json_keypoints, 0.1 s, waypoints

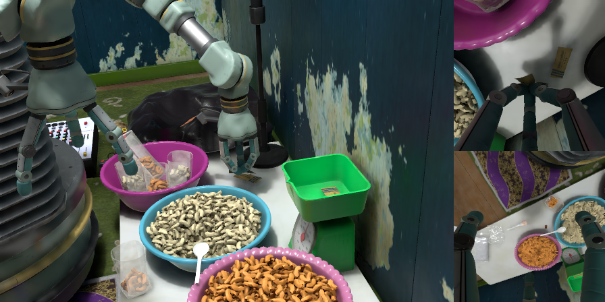R 444 84 428, 0 0 -100, 0 100 0, 142, tips 0 -82 147, 71 41 147, -71 41 147. L 306 537 172, 1 3 -100, -73 69 1, 0, tips 0 9 146, 7 -5 148, -4 -1 145. Camera 1097 -217 777, -66 60 -46, 70 71 -8
{"right": {"points": [444.3, 84.7, 548.4, 444.2, 3.4, 428.6, 444.1, 165.5, 428.2], "thumb": [0.0, -81.8, 146.7], "index": [70.7, 40.8, 146.7], "middle": [-70.7, 40.8, 146.7]}, "left": {"points": [304.9, 534.0, 292.0, 299.1, 544.1, 172.2, 313.6, 530.4, 172.0], "thumb": [0.0, 9.2, 146.3], "index": [6.6, -5.3, 148.2], "middle": [-3.9, -1.4, 145.1]}}

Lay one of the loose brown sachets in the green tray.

{"right": {"points": [443.9, 85.0, 548.4, 443.9, 3.8, 428.5, 443.8, 165.9, 428.3]}, "left": {"points": [313.7, 528.2, 369.1, 307.9, 537.7, 249.2, 322.4, 523.9, 249.1], "thumb": [0.0, 1.2, 142.2], "index": [-5.8, 3.2, 140.3], "middle": [3.7, 2.7, 140.1]}}
